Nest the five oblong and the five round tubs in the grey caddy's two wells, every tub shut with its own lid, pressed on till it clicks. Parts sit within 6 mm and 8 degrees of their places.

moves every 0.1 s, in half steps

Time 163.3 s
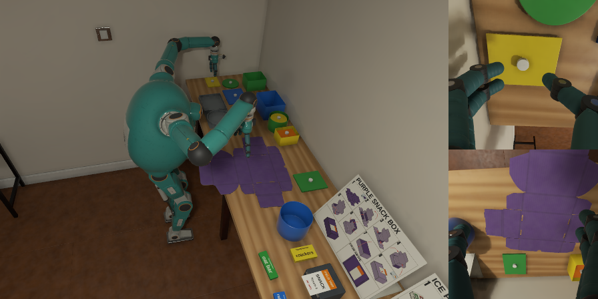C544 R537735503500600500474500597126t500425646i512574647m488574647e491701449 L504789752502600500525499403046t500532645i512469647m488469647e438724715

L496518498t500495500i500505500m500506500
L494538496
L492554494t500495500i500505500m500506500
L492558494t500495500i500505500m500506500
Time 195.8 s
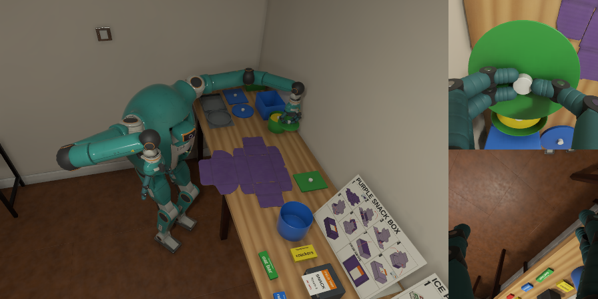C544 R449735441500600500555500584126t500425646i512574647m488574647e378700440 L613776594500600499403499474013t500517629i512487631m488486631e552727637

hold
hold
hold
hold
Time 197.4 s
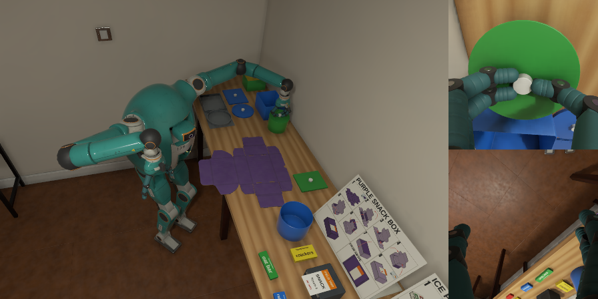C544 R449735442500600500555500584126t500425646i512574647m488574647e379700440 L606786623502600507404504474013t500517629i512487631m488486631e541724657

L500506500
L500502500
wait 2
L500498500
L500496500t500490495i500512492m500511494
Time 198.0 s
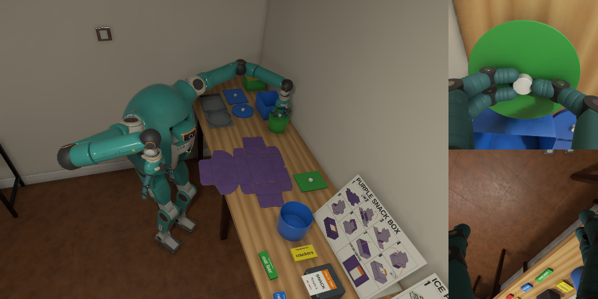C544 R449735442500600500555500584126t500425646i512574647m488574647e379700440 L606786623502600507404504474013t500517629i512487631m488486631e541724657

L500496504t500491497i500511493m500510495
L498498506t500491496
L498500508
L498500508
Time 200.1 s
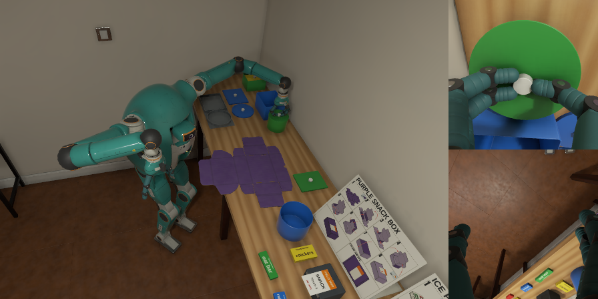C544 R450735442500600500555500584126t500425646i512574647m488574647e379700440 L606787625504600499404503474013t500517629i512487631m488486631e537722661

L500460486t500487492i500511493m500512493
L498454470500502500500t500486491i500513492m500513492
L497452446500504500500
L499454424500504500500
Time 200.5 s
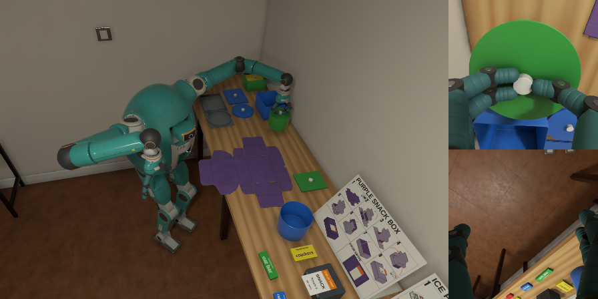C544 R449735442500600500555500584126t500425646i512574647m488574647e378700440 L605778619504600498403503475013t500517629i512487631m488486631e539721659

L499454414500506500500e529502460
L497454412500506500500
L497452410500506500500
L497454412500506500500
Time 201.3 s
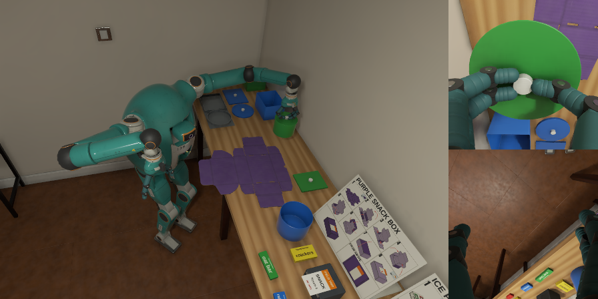C544 R449735442500600500555500584126t500425646i512574647m488574647e379700440 L604757580504600498401504483013t500517629i512487631m488486631e552722635

L497476456
L500484470500502500500
L500492486
L500496496
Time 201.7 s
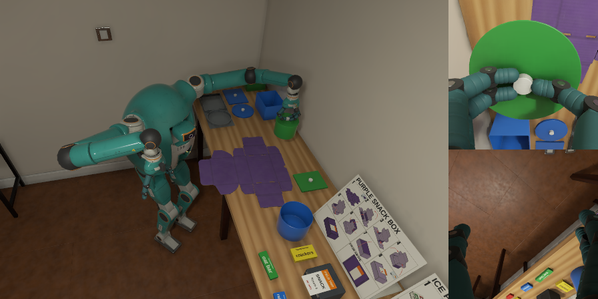C544 R449735442500600500555500584126t500425646i512574647m488574647e379700440 L604755574504600498401503485013t500517629i512487631m488486631e554721628

L500498500
hold
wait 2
B501499498
B506495493
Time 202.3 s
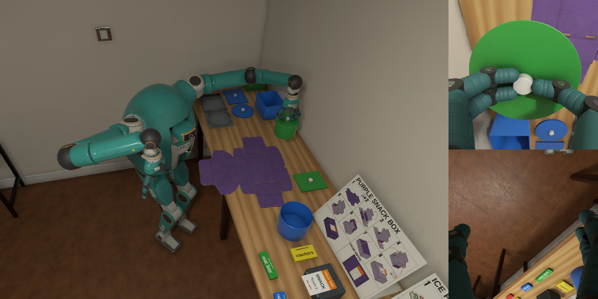C544 R449735442500600500555500584126t500425646i512574647m488574647e378700440 L604754574504600498401503485013t500517629i512487631m488486631e555721628

B512488485
B518482477
B524477471
B529472465
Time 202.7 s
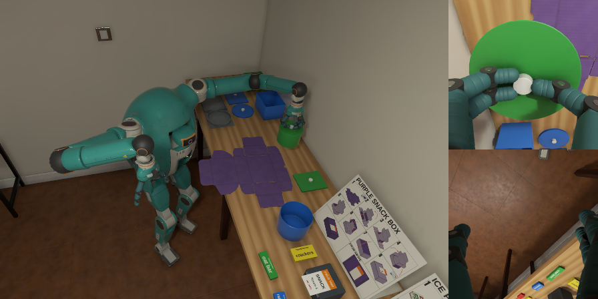C544 R444735431500600500560500580126t500425646i512574647m488574647e373700434 L607755553504600498400503491013t500517629i512487631m488486631e561721610

B532468460
B534466456
B535464454
B536464454
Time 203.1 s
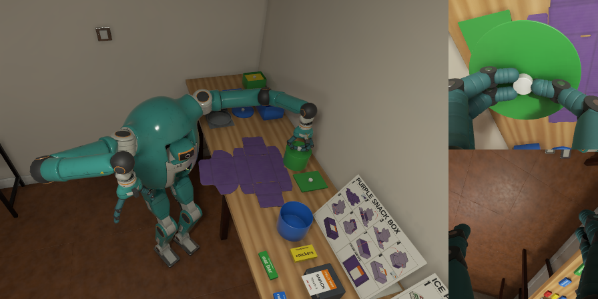C544 R430735411500600500570500571126t500425646i512574647m488574647e360700423 L608755510503600498400503504013t500517629i512487631m488486631e570721573

B536464455
B534466457
B531469460
B527472464
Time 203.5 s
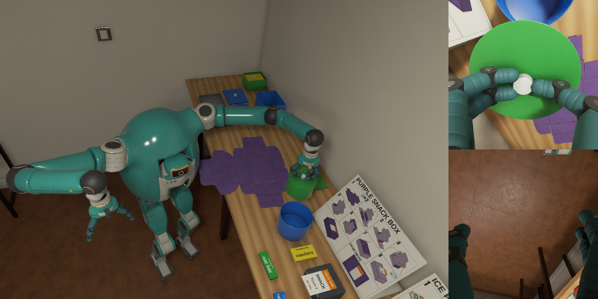C544 R414735391500600500579500561126t500425646i512574647m488574647e347700413 L604755466503600498402503518013t500517629i512487631m488486631e574721534

B523477470
L498496504498500500500 B518482477
L500498504 B513488484
B507494492
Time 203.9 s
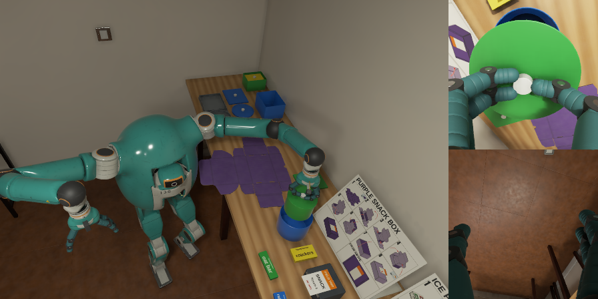C544 R404735382500600500583500555126t500425646i512574647m488574647e338700409 L598754442503600497403503525013t500517629i512487631m488486631e574721512

hold
hold
hold
hold
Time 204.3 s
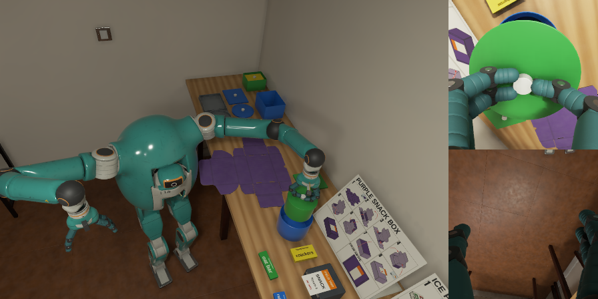C544 R404735383500600500583500555126t500425646i512574647m488574647e338700409 L598754442503600496403504525013t500517629i512487631m488486631e574721512

hold
hold
hold
L500500500
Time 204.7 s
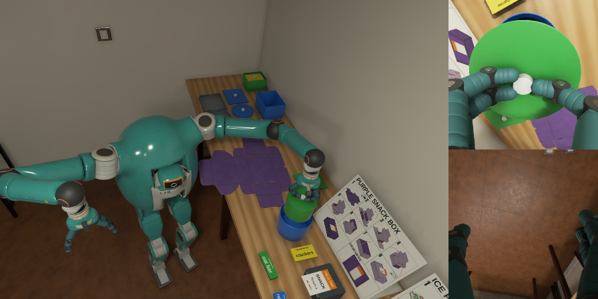C544 R404735382500600500583500555126t500425646i512574647m488574647e338700409 L598754442503600496403503525013t500517629i512487631m488486631e574721512

L498510496
L496526494
L498546494
L498562496500500498500
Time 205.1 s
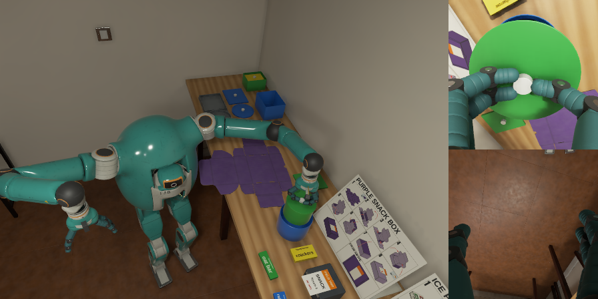C544 R403735382500600500583500555126t500425646i512574647m488574647e338700409 L598760441503600497403503525013t500517629i512487631m488486631e574723512

L498576500
L500584500
L500578500
L500564500500500498500
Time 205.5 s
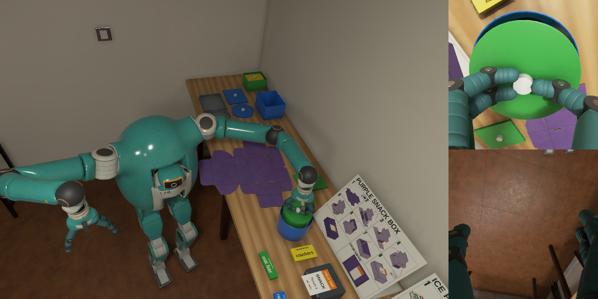C544 R404735382500600500583500555126t500425646i512574647m488574647e338700409 L598776441503600497403504525013t500517629i512487631m488486631e575731514

L500544502
L498530502
L500518500
L500510500
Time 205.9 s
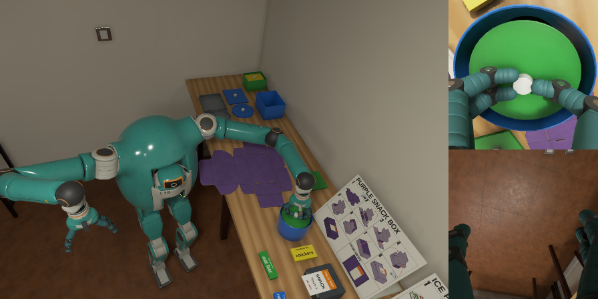C544 R404735382500600500583500555126t500425646i512574647m488574647e338700409 L598786441504600497403505525013t500517629i512487631m488486631e575735515

hold
L500502500
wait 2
Lt500493496i500507496m500507496
L500500500t500500501i500501500m500501500
L500496500t500502500i500498500m500499500
L500488500t500503500i500497500m500497500
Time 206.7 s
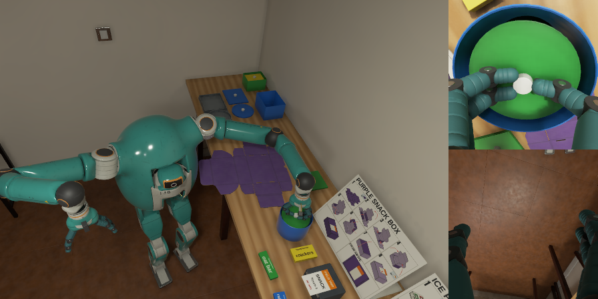C544 R404735382500600500583500555126t500425646i512574647m488574647e338700409 L598786441504600497403505525016t500518629i512486631m488485631e575735515

L502466502t500504500i500496500m500496500
L504442508t500507500i500491500m500491500
L512424522502496502500t500513500i500484499m500485499e502458508
L518412534502492502500t500510500
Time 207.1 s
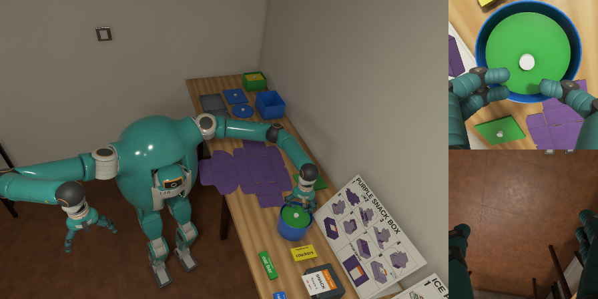C544 R403735382500600500583500555126t500425646i512574647m488574647e338700409 L600772444504600497403504523037t500528629i512475631m488474631e575729516

L523408542500490502500
L525408544500492502500
L525408546502492502500i500499500m500499500e496450516
L527412548502490502500e494444516
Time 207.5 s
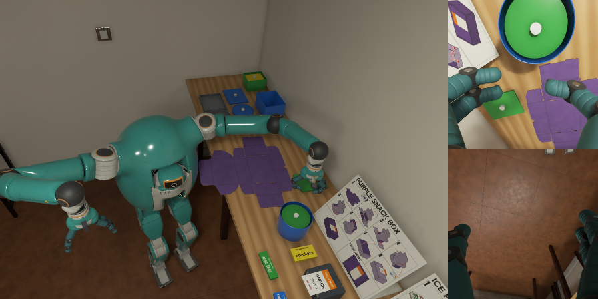C544 R404735382500600500583500555126t500425646i512574647m488574647e338700409 L605752454503600498401503517046t500532629i512469630m488469630e575719520

L531426554500488502500e492446526
L533450562500488500500e494460532
L537494568500488500500
L539536568500486502500
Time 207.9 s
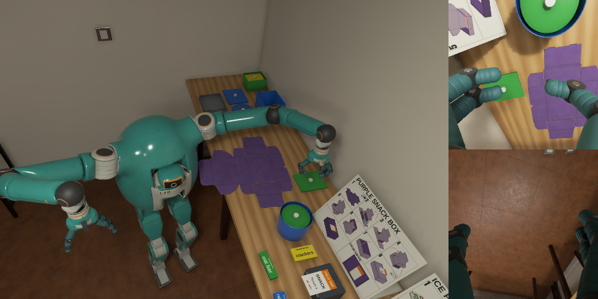C544 R403735382500600500583500555126t500425646i512574647m488574647e338700409 L612745468502600498400502507046t500532629i512469630m488469630e574711528

L539562568502486502500
L537568566502486500500
L535570566500486500500
L537572568498488502500
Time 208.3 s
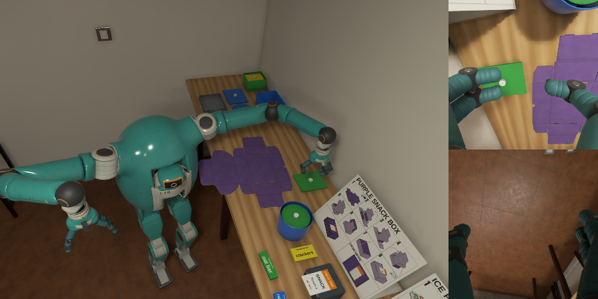C544 R403735382500600500583500555126t500425646i512574647m488574647e338700409 L621761482501600498400501496046t500532629i512469630m488469630e573715539

L537572568500488502500
L537572568500486500500
L537572568500486500500
L537570566500486500500
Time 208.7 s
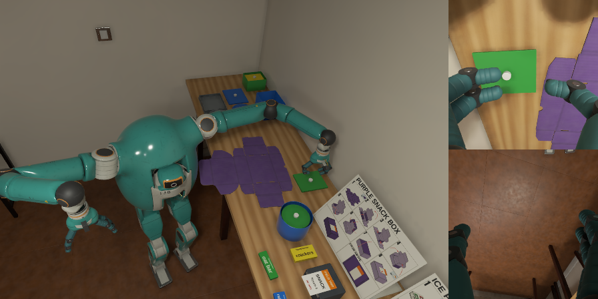C544 R404735382500600500583500555126t500425646i512574647m488574647e338700409 L628775495500600498401500487046t500532629i512469630m488469630e571717546

L535568564500488500500
L533564560500488502500
L527552548500490500500
L518536534500494500500
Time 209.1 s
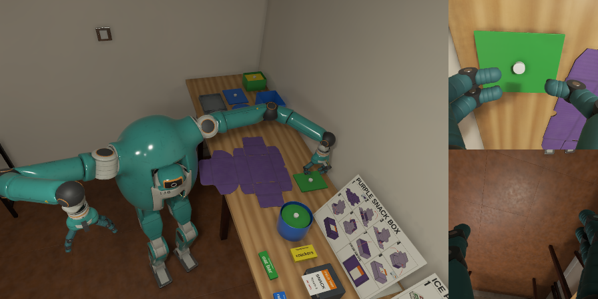C544 R404735382500600500583500555126t500425646i512574647m488574647e338700409 L636790509500600498402499478046t500532629i512469630m488469630e572722548

L508518518
L502506504500498498500
hold
hold
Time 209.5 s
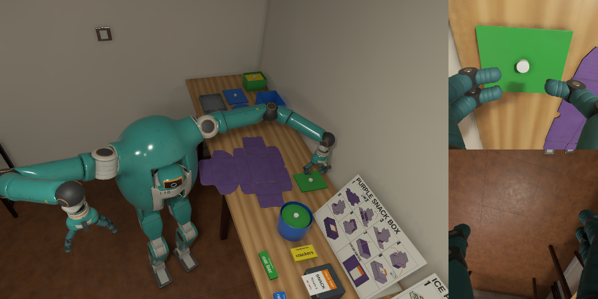C544 R403735382500600500583500555126t500425646i512574647m488574647e338700409 L636791510500600498403500477046t500532629i512469630m488469630e572722548

L498522504t500494500i500504500m500504500
L498544506i500505500m500505500
L496560506t500494500
L496564508i500505500m500505500
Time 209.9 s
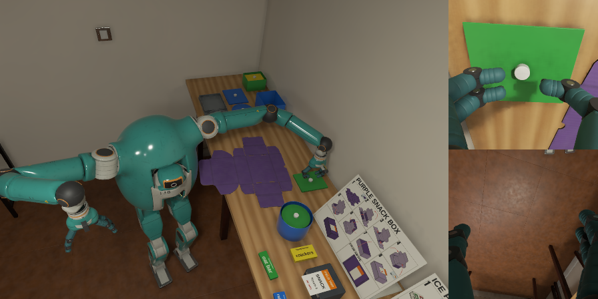C544 R403735382500600500583500555126t500425646i512574647m488574647e338700409 L636799511500600498403500477036t500526629i512473630m488473630e572725548

L498554506i500505500m500505500
L500538502t500498500i500505500
L500522500t500498500i500505500m500505500
L500510500t500497500i500505500m500504500
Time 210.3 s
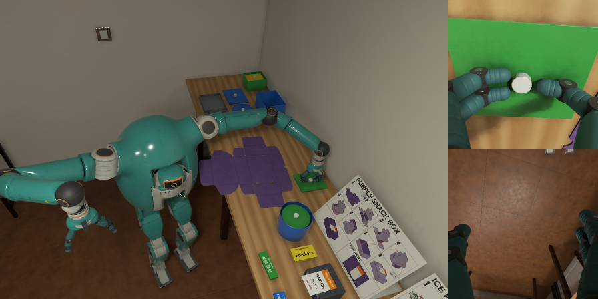C544 R404735382500600500583500555126t500425646i512574647m488574647e338700409 L636809512500600498403500476027t500524629i512480630m488479630e572729548

Lt500497500i500505500m500504500
Lt500497500i500505500m500504500
Lt500496500i500505500m500504500
Lt500496500i500505500m500504500
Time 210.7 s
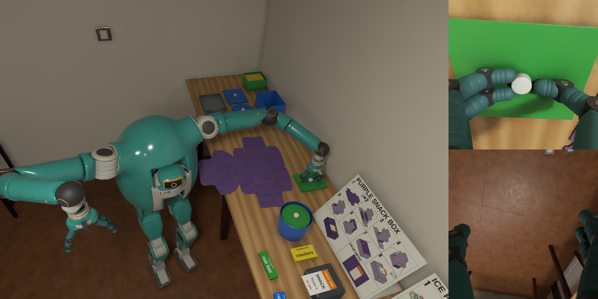C544 R403735382500600500583500555126t500425646i512574647m488574647e338700409 L636809512500600498403500476019t500520629i512485630m488484630e572730548

Lt500496500i500500501m500504500
Lt500496500i500499500m500504500
Lt500501500i500501500m500499500
Lt500496498i500506498m500504498
Lt500493495i500508496m500507496
Lt500491495i500508496m500508496
L498494498t500491495
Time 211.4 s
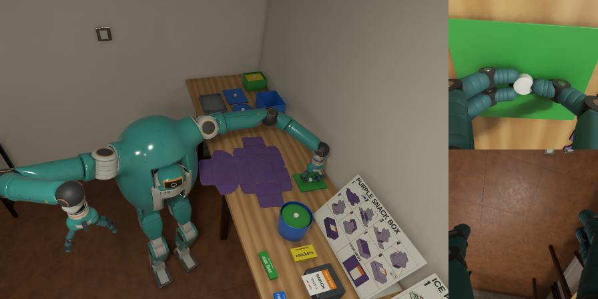C544 R404735382500600500583500555126t500425646i512574647m488574647e338700409 L636809512500600498403500476014t500517629i512487630m488486630e572730548

L496476498t500490495i500509496m500509496
L492456492500502502500
L474450476500510500500
L453454459500518500500
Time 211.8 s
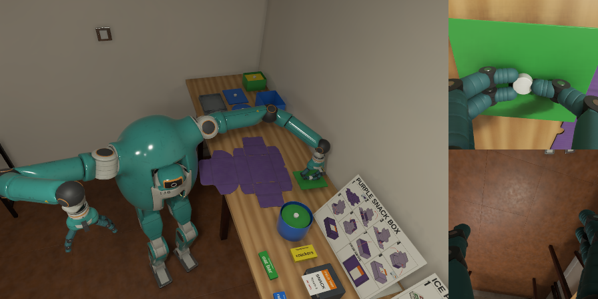C544 R404735382500600500583500555126t500425646i512574647m488574647e338700409 L634802510500600498402499478014t500517629i512487631m488486631e571725550

L439456449500522500500t500489495i500510495m500510495
L433456443500524502500t500488494i500511494m500511494
L431458441500524502500
L433458441500524500500t500487492i500513492m500513492
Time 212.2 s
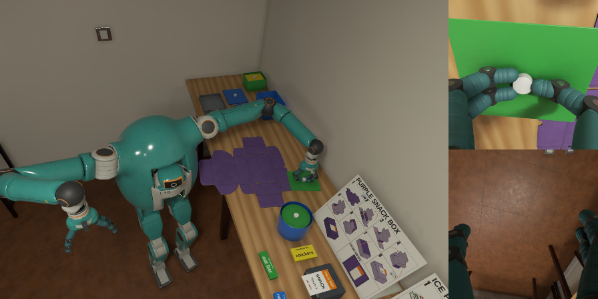C544 R403735382500600500583500555126t500425646i512574647m488574647e338700409 L618792497500600498400500498013t500517629i512487631m488486631e569718553

L433458441500524502500
L433458439500524502500
L431460439500524502500e504490484
L431462441500524502500
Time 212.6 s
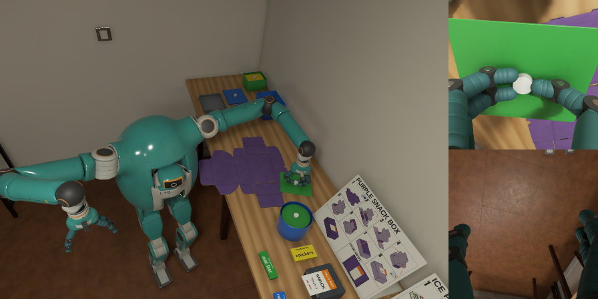C544 R403735382500600500583500555126t500425646i512574647m488574647e338700409 L605783486500600499401500514013t500517629i512487631m488486631e569715551

L433468441500524500500
L437476445500524500500
L449484457500518502500
L464492468500512502500
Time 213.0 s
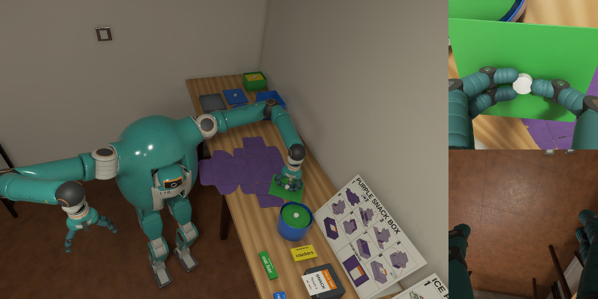C544 R403735382500600500583500555126t500425646i512574647m488574647e338700409 L591777473500600499405500532013t500517629i512487631m488486631e571717546

L482496482
hold
hold
hold
L500502500500502500500 B498502502
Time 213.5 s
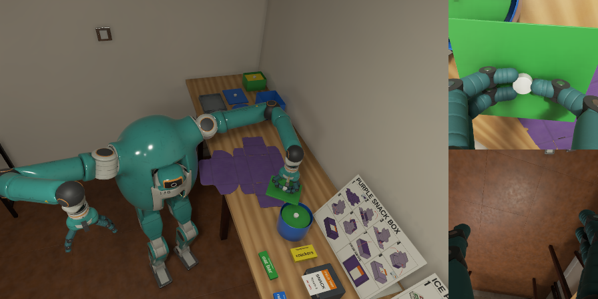C544 R404735382500600500583500555126t500425646i512574647m488574647e338700409 L588776470499600499406500535013t500517629i512487631m488486631e572718544

B492506507
L500500504 B485512515
B477519523
B469524529
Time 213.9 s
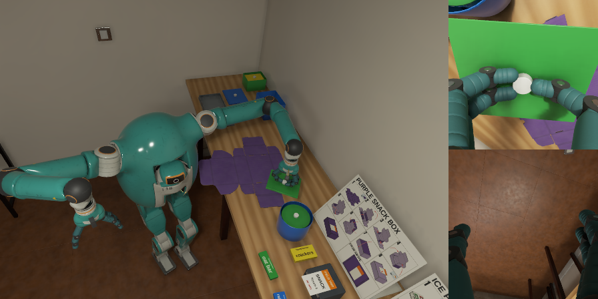C544 R409735388500600500581500559126t500425646i512574647m488574647e342700412 L589776484500600499405500532013t500517629i512487631m488486631e570717558

B464528534
B460530538
B458532540
B458532540
